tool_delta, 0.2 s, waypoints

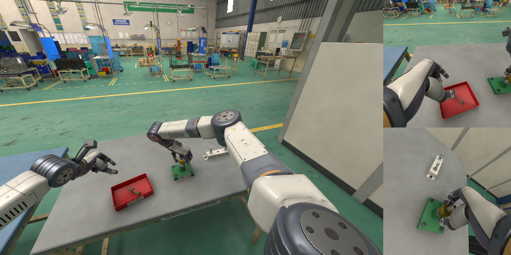R -51 551 580, -1 100 0, 99 0 13, 38, tips 16 20 125, 23 73 125, 6 72 125, -10 43 56, -22 41 51. L -320 456 437, 48 82 31, 53 1 -85, 22, tips 15 -21 124, 15 -73 126, 6 -43 74, -10 -40 66, -22 -39 60. Base. Camera 644, 0 52 86, 100 0 0

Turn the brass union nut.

R499501499500500439505t499498500i500503500m501503500r500499505l500499504 L500501500t500500500i500500500m500500500r500500500l500500500 B500500500
